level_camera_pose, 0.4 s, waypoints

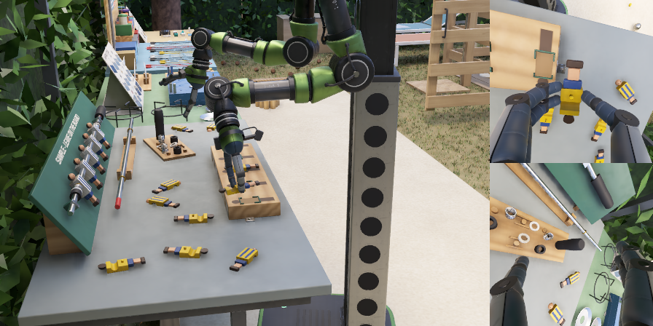R -262 518 2083, -68 71 19, -54 -66 51, 126, tips 0 -75 146, 12 74 147, -12 74 147. L -31 582 1416, 15 99 -9, 21 -12 -97, 28, tips 0 23 145, 12 -22 147, -12 -22 146. Base. Camera 1514, -1 35 94, 100 3 0
R435630771432571519446434551126t500500500i500500500m500500500 L492645604515599491521488403028t500500500i500500500m500500500 B500500500

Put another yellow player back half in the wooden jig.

R435629771 L502652617512599501515500401013t500493498i500507498m500506498
